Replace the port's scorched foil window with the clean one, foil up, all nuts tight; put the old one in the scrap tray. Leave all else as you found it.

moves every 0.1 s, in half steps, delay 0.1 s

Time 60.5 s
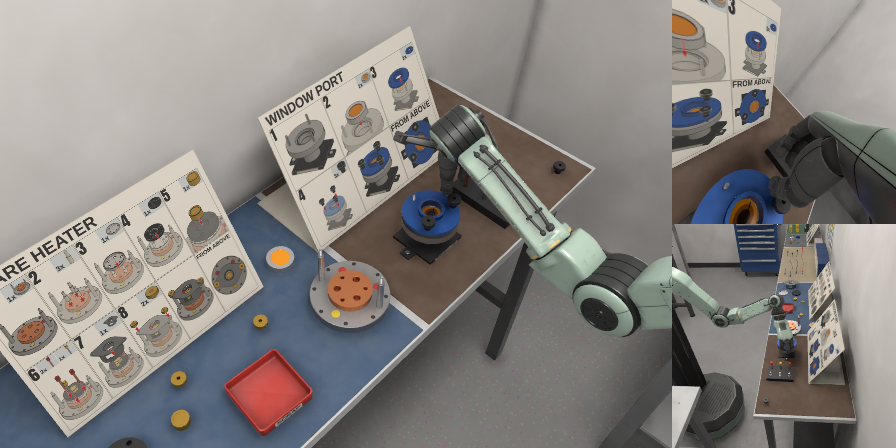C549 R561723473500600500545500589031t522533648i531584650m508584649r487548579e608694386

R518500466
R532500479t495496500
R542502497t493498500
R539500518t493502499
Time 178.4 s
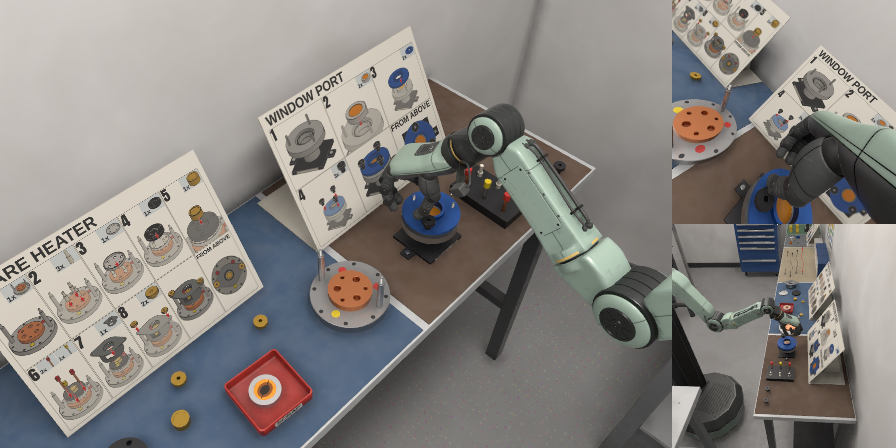C549 R540722458500600500414500551029t524535647i531583649m508583649r487548580e618699385

R527502466t495490502
R509502457t499489502
R484502459t503493501
R466502471t505497501
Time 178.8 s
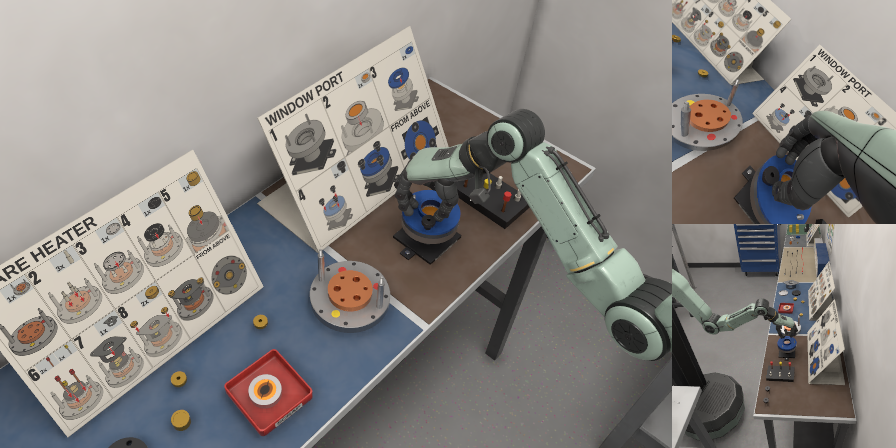C549 R546722453500600500414500551037t513527649i531583649m508583649r487548580e622703380

R457502493t506502500
R461502515t505506500
R475500533t503509499
R494498542t499511499
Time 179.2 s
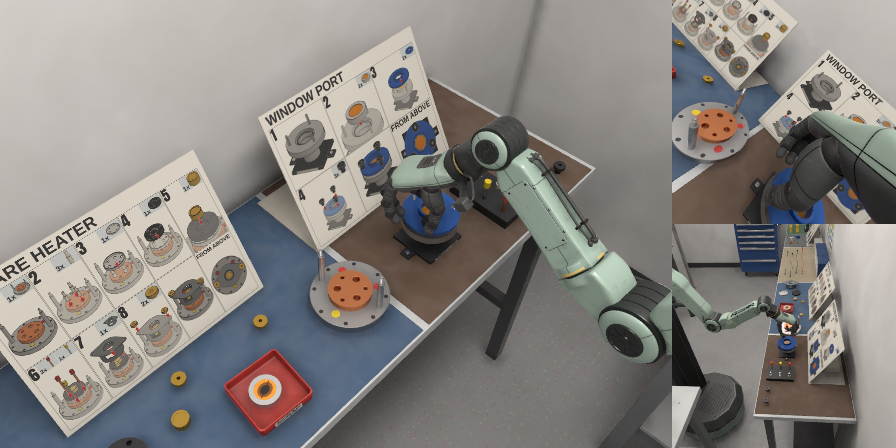C549 R538723451500600500414500551045t522519650i531583649m508583649r487548580e618701381

R518500540t495509498
R536500532t490507499
R545500508t491500499
R543502483t493496501
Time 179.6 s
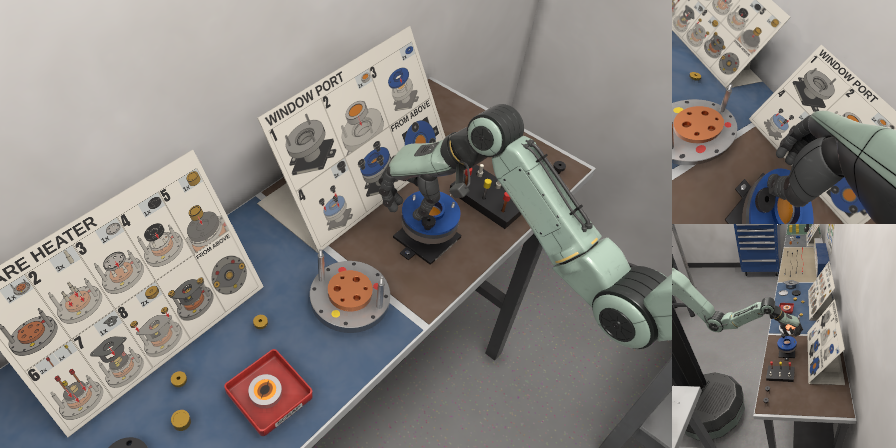C549 R540723458500600500414500551028t523536647i531583649m508583649r487548580e618699385

R533502461t497494501
R520500452t500493501
R507500466t503495501
Rt503498501
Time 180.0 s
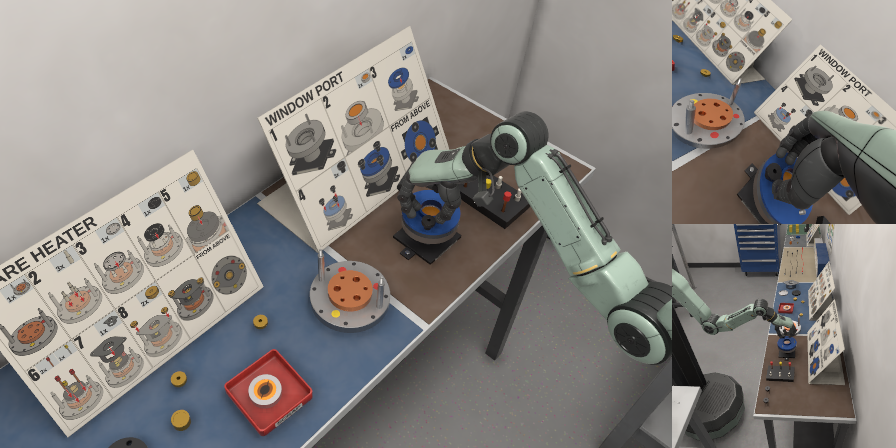C549 R547723452500600500414499551034t515530648i531583649m508583649r487548580e623704379

Rt503500500
R501500502
hold
hold
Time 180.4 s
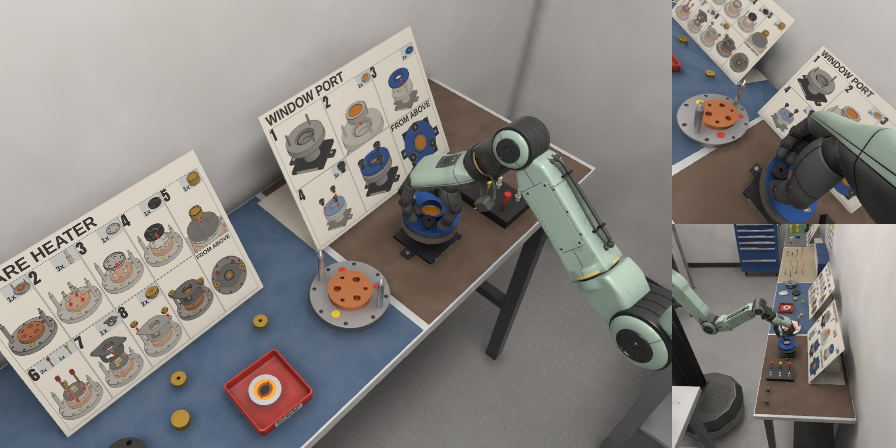C549 R548723450500600500414500551035t519529648i531583649m508583649r487548580e623704378

hold
R501500502
hold
hold
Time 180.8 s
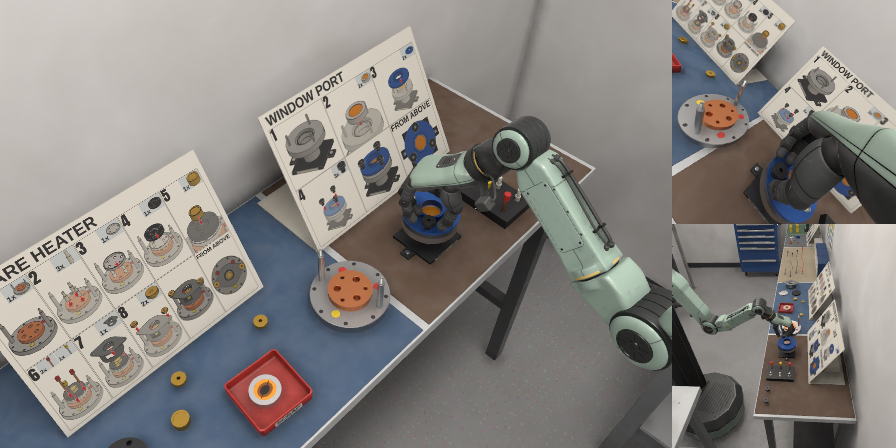C549 R548723450500600500414500551035t519529648i531583649m508583649r487548580e623704378

hold
R476500495
R453500492
R451500502
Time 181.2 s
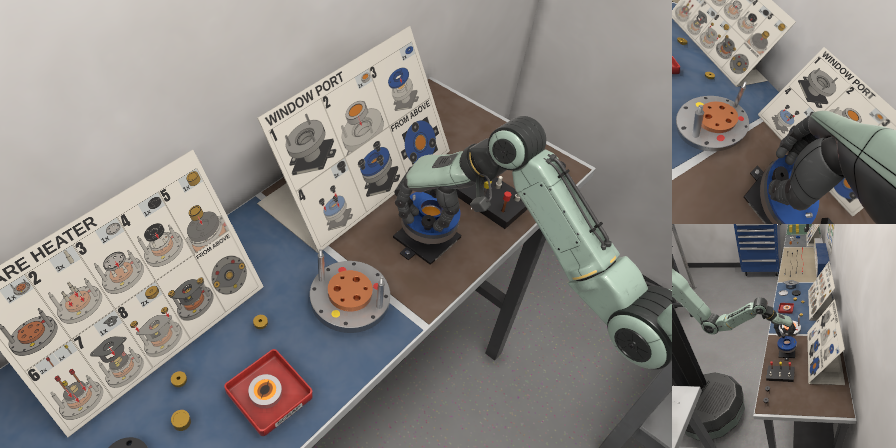C549 R544723450500600500414500551037t519527649i531583649m508583649r487548580e622704379

R458500519
R475500533t499507499
R495500544t497508499
R519500542t494506499
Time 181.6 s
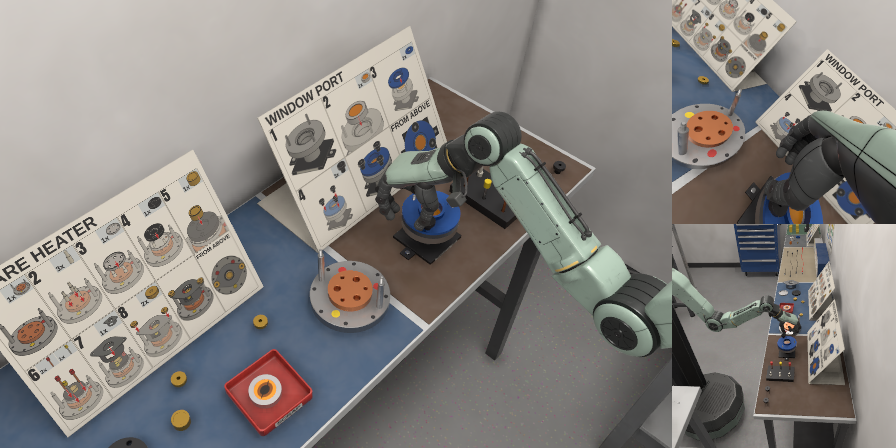C549 R537723453500600499414501551037t526527649i531583649m508583649r487548580e617700382

R537502530t492502500
R544502505
R538500481t497497501
R522500466t499497501
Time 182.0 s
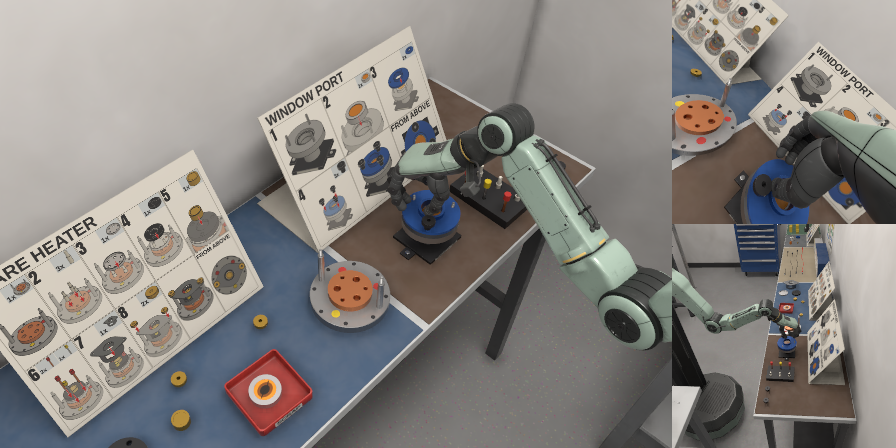C549 R544723458500600500414500551031t517533648i531583649m508583649r487548580e619700384

R502500460t502496501
R481502462t505497501
R466502471t507499500
R456500493t508503500
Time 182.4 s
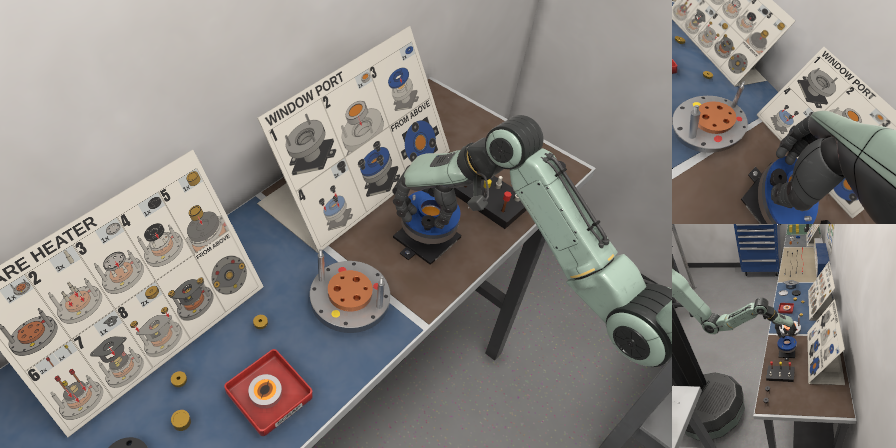C549 R544723450500600500414500551041t514523649i531583649m508583649r487548580e622703379

R457500517t507507499
R473500534t503509499
R493498544t500509499
R518498540t496504499
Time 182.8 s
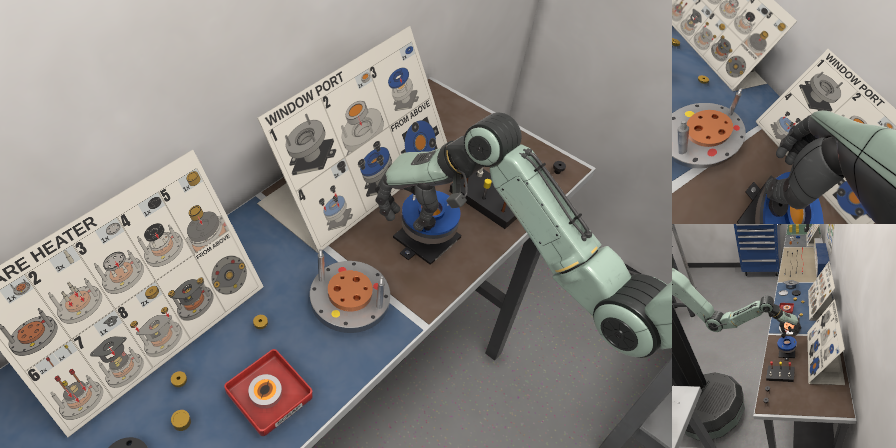C549 R537723453500600500414501551035t525529649i531583649m508583649r487548580e617700382

R534500527t495500500
R542500506t495497500
R539502485t495493501
R525502467t498490502
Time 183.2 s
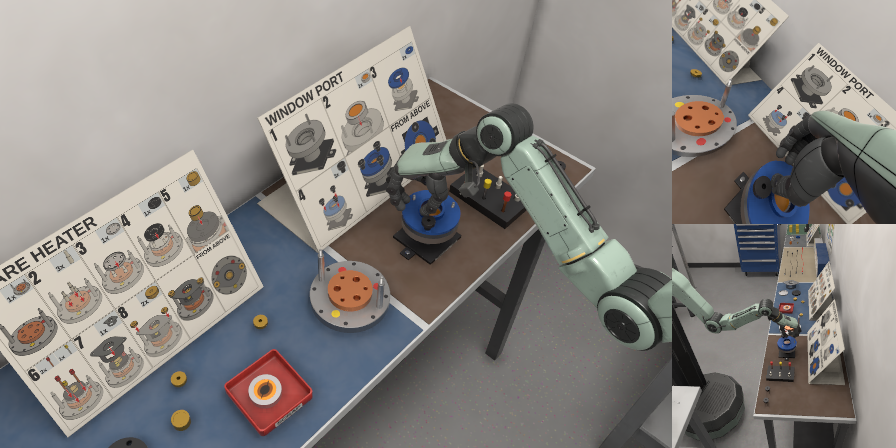C549 R544723458500600500414500551026t519538647i531583649m508583649r487548580e619700384

R507502457t500488502
R482502460t504491502
R463502470t506496501
R456502493t506501500
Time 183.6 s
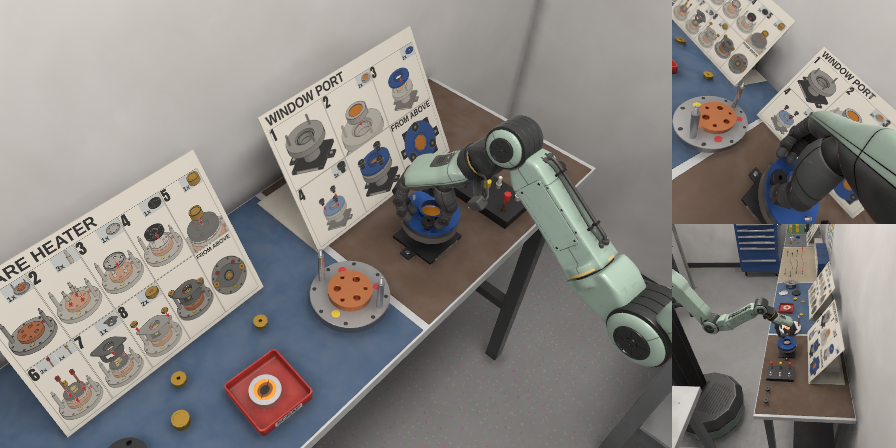C549 R544723450500600500414500551042t516522649i531583649m508583649r487548580e621703379

R460500518t504504500
R471500539t501506499
R484496548i500502500m500501500
R494482536t495504499
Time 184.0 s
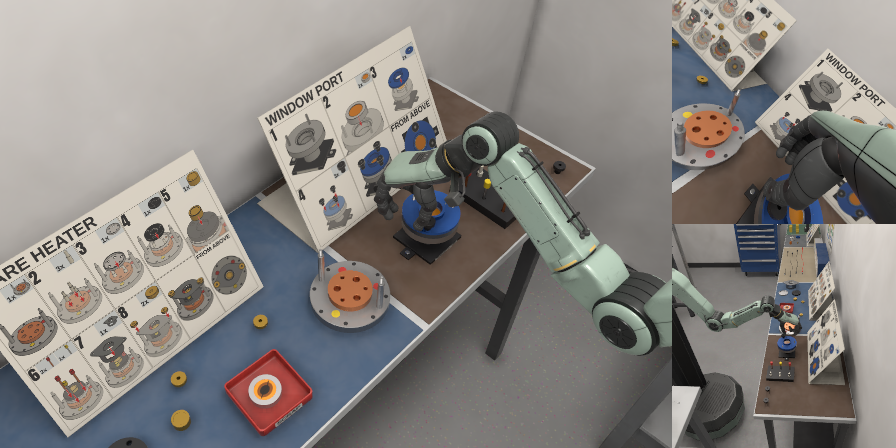C549 R536723454500600500414501551038t524526649i531583649m508583649r487548580e616700382

R507468516501502502500
R539470518501506502500
R570480530500508500500t499500500
R588490542500510500500
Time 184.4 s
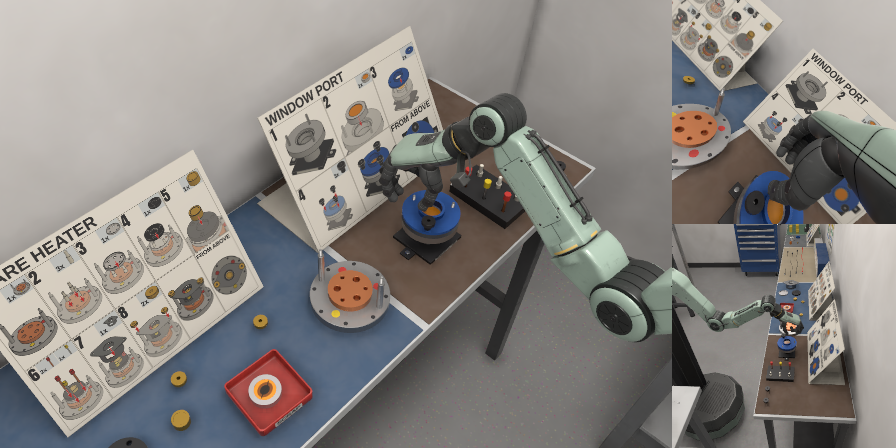C549 R541718460500600500415500553038t520528648i531585649m508584650r487548580e616697386

R595498546500510500500
R596500545499508498500
R594500544499508498500
R594500544500510500500
